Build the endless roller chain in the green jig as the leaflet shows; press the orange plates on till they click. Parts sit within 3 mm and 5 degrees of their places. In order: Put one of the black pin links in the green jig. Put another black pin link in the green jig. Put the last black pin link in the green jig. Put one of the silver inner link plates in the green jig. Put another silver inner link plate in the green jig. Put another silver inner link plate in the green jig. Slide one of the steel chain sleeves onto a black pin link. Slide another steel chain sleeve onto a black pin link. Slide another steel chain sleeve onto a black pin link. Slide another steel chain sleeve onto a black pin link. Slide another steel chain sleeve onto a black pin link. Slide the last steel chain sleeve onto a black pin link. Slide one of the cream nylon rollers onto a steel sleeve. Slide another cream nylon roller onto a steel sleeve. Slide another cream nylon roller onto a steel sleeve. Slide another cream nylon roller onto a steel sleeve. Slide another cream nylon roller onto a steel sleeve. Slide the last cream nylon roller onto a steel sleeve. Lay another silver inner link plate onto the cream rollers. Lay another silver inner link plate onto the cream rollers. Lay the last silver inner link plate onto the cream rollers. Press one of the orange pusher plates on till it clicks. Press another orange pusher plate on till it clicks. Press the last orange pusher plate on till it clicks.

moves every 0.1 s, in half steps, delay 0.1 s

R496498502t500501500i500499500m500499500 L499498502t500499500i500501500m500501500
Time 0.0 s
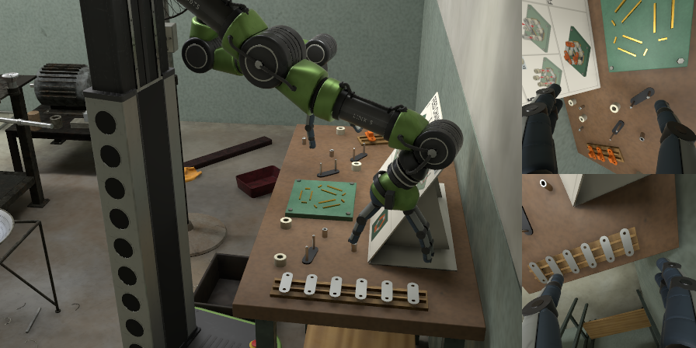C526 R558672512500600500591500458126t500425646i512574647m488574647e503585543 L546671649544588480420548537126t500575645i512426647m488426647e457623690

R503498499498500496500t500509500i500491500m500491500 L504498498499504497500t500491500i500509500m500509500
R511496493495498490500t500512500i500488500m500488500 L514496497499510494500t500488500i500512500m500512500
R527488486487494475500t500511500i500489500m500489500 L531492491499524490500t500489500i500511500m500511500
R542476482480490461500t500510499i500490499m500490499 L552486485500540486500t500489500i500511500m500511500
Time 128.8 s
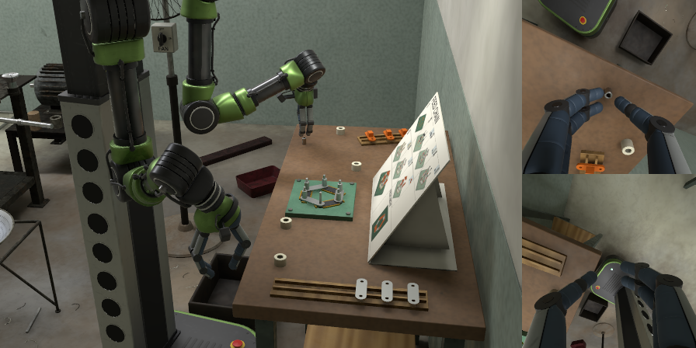C526 R475682513500600500406500467033t500474645i512524646m488524646e424663577 L529696715500600500485500599015t500516646i512484647m488485647e451663676

L498532503
L499520502t500495500i500504500m500504500
L499510502i500505500m500505500
Lt500495500i500505500m500505500
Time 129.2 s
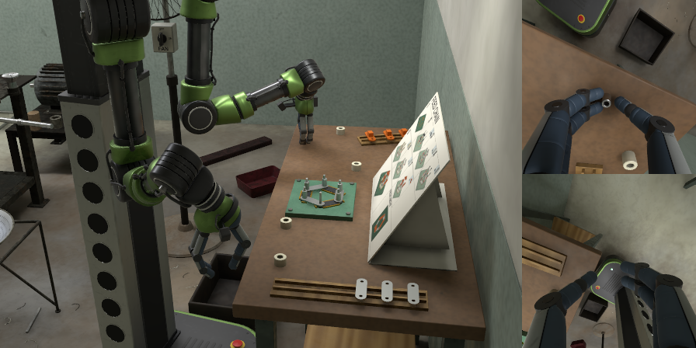C526 R475682513500600500406500467033t500474645i512524646m488524646e424663577 L529701716500600500485500599013t500516646i512485647m488485647e450663676

L500500500500498500500t500494500i500505500m500505500
Lt500495500i500505500m500505500
Lt500499500i500502500m500505500
L497500501t500497499i500502499m500501499
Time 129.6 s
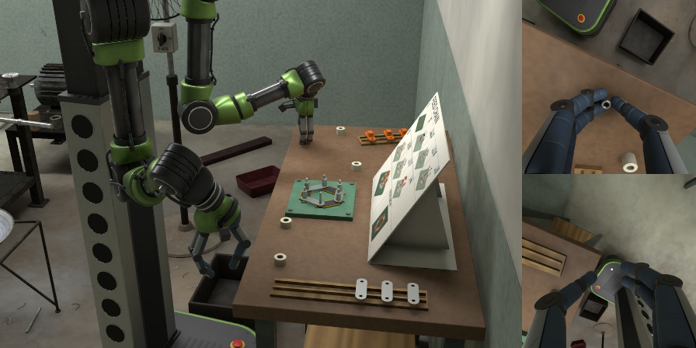C526 R475682513500600500406500467033t500474645i512524646m488524646e424663577 L529702716500600500484500599002t500510646i512490647m488491647e451663676

Lt500494497i500504498m500502498
hold
Li500505498m500503499
L499498502
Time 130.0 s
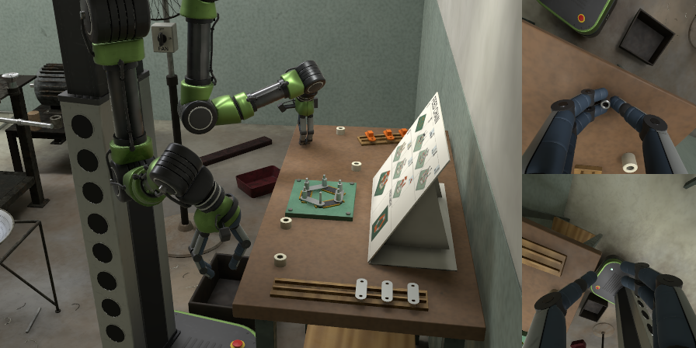C526 R475682513500600500406500467033t500474645i512524646m488524646e424663577 L529702716500600500484500599001t500509645i512490647m488492646e451663676

L499488502
L498472499
L500446496501500494500
L503424488506502487500
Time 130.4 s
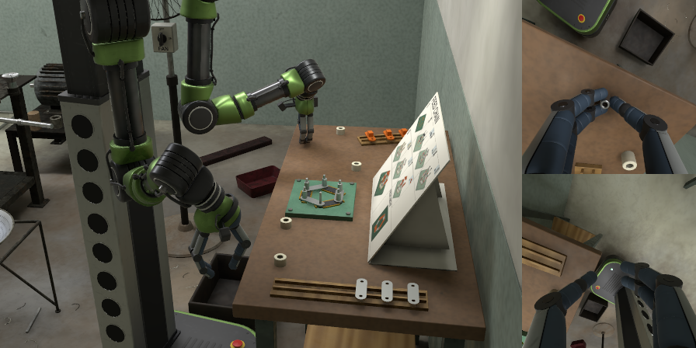C526 R475682513500600500406500467033t500474645i512524646m488524646e424663577 L529699716500600500484500599000t500508645i512490647m488492646e451663676

L509418470513506472500
L515426453517504458500
L525448431512488444500
L534466413501468434500
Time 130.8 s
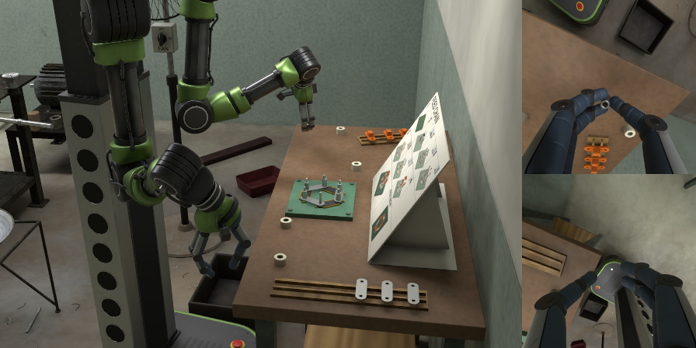C526 R475682513500600500406500467033t500474645i512524646m488524646e424663577 L532686710517598508486495599000t500508645i512490647m488492646e443661677

L540480398480446433500
L546488392461432438500
L546492401443422448500
L541494412432420457500
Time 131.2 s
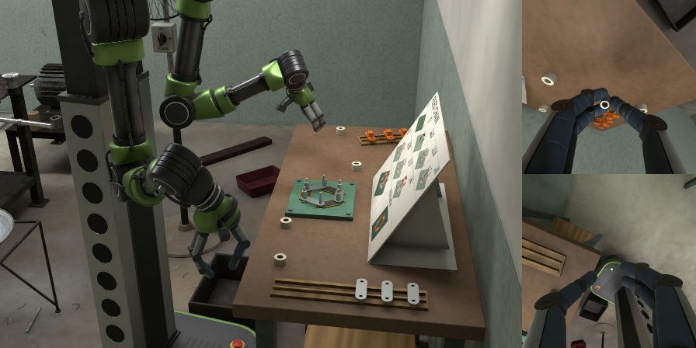C526 R475682513500600500406500467033t500474645i512524646m488524646e424663577 L539682695548588509462511592000t500508645i512490647m488492646e438660681

L532494426424422464500
L525494433420426469500
L520494437415428473500
L518496438411430477500
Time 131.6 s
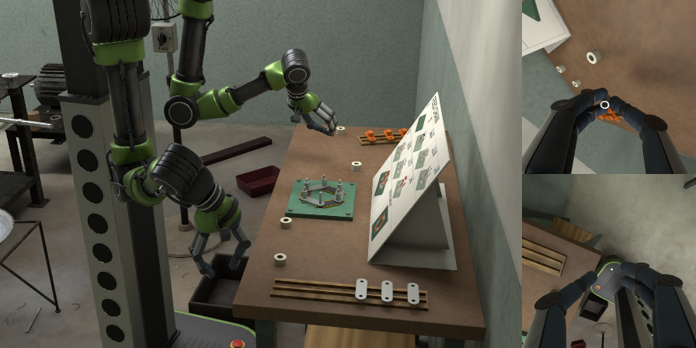C526 R475682513500600500406500467033t500474645i512524646m488524646e424663577 L546681679567574501434559546000t500508645i512490647m488492646e441661682

L519496432405434485500
L518496422403438493500
L517492405401444507500
L513492393401446518500
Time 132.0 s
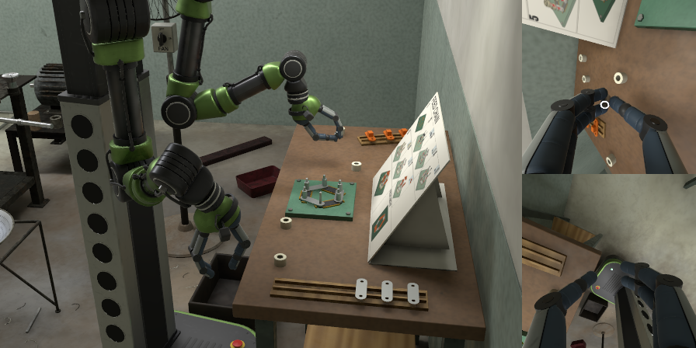C526 R475682513500600500406500467033t500474645i512524646m488524646e424663577 L550680667575566491434573482000t500508645i512490647m488492646e439660681

L505490387404446532500
L496492389411444543500t500496499i500506498
L487492393426442558500
L481492396444440571500
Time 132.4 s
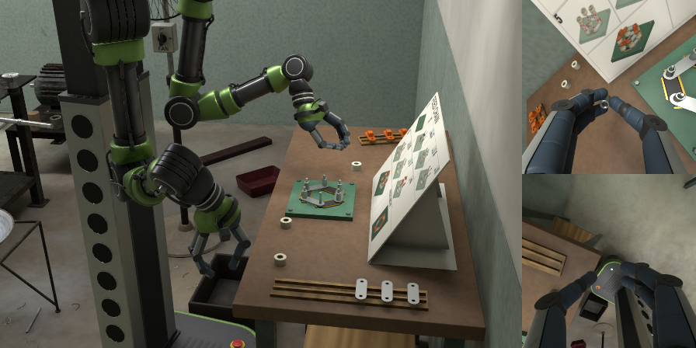C526 R475682513500600500406500467033t500474645i512524646m488524646e424663577 L550679648567571478439536429001t500509646i512490647m488492646e443661682

L473492400467440583500
L469494403486442590500
L461494397507446590500
L455496391521450584500
